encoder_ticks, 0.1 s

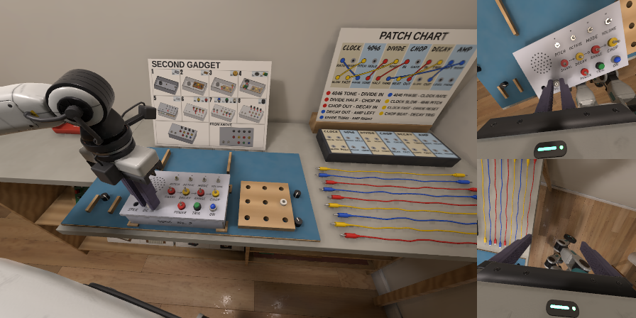R joints 163 79 -128 117 -63 115 -70, 300 -386 254, 0 0 -100, -94 -33 0, 128. L joints 98 78 -91 135 -84 93 -124, 311 297 83, 0 0 -100, -2 -100 0, 16. Torso joints 305. Base. Camera 148 25 457, 68 21 -70, 30 -95 0
3908,2950,592,3378,1337,3358,1256,128,3164,2934,1010,3589,1092,3111,642,16,305,0,0,2048

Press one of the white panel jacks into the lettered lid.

3908,2950,592,3378,1336,3359,1256,128,3165,2934,1011,3589,1093,3112,641,31,306,0,0,2048
